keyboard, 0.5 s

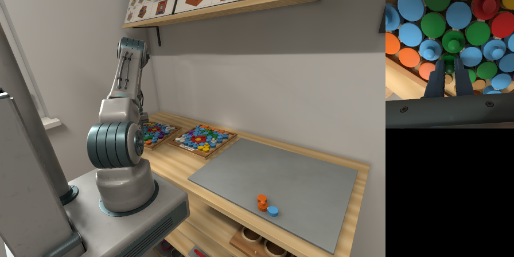R -333 480 1039, -1 100 0, 97 1 24, 13. Base. Camera 524, -4 41 91, 100 9 0

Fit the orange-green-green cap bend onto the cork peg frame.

> f1 z15
